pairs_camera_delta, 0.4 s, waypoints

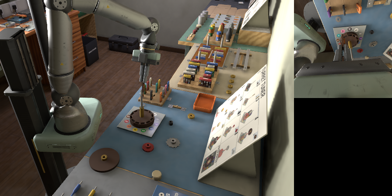R -16 -81 1083, -14 96 25, 92 22 -34, 5. Base. Camera 703, -1 -82 -57

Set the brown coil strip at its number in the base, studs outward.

position x=-45 y=+78 z=-38 rotation rx=-0.4 ry=+0.2 rz=+0.5 grip=-4 | base forward=+0 left=+0 turn_left=+0.0
